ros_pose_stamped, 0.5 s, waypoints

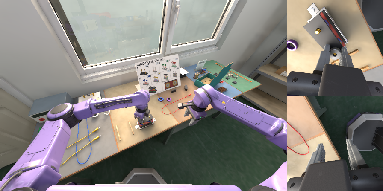R 413 -268 884, 0 0 -100, -98 -18 0, 51. L 441 13 833, 0 0 -100, -93 37 0, 25. Base. Head 0 47. Camera 130 0 1394, 68 0 -73, 0 -100 0
right_pose: {position: {x: 0.4135, y: -0.2682, z: 0.8837}, orientation: {x: 0.770, y: -0.639, z: 0.003, w: 0.000}}
right_gripper: {position: 0.0507}
left_pose: {position: {x: 0.4410, y: 0.0127, z: 0.8328}, orientation: {x: -0.563, y: 0.827, z: 0.000, w: 0.001}}
left_gripper: {position: 0.0246}
base: {forward: 0.0000, left: 0.0000, turn_left: 0.000}
head: {pan: 0.001, tilt: 0.821}

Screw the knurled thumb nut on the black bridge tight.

right_pose: {position: {x: 0.4137, y: -0.2675, z: 0.8838}, orientation: {x: 0.770, y: -0.639, z: 0.003, w: 0.000}}
left_pose: {position: {x: 0.4407, y: 0.0122, z: 0.8333}, orientation: {x: 0.049, y: 0.999, z: 0.000, w: 0.002}}
left_gripper: {position: 0.0003}
base: {forward: 0.0000, left: 0.0000, turn_left: 0.001}
head: {pan: 0.003, tilt: 0.820}
